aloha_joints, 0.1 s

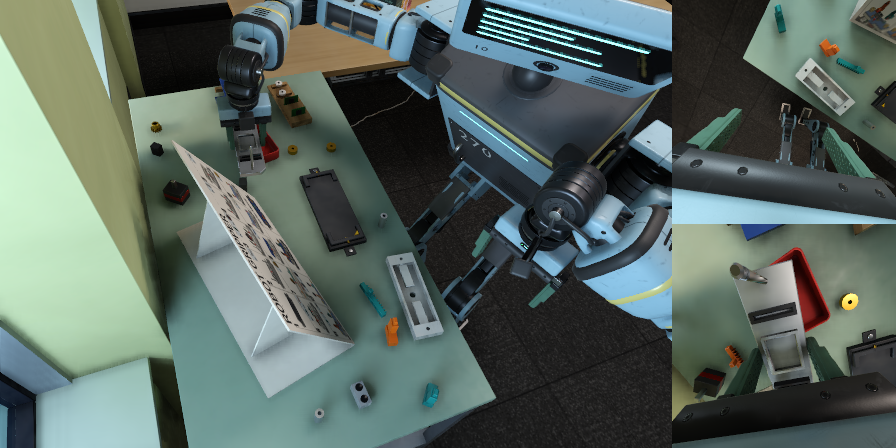R joints 125 73 -91 106 -89 91 -31, 478 -420 84, 0 0 -100, -90 44 0, 60. L joints 132 50 -70 126 112 -108 81, 380 206 227, 0 0 -100, 0 -100 0, 110. Torso joints 330. Base. Camera 888 267 874, -43 -39 -81, -75 65 9
[2.300, 0.869, -1.223, 2.207, 1.955, -1.878, 1.419, 1.00, 2.180, 1.272, -1.595, 1.844, -1.553, 1.586, -0.537, 0.54, 0.330, 0.000, 0.000, 0.000]

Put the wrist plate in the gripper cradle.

[2.304, 0.869, -1.221, 2.207, 1.958, -1.879, 1.419, 1.00, 2.202, 1.185, -1.619, 1.932, -1.544, 1.575, -0.399, 0.45, 0.329, 0.000, 0.000, 0.000]
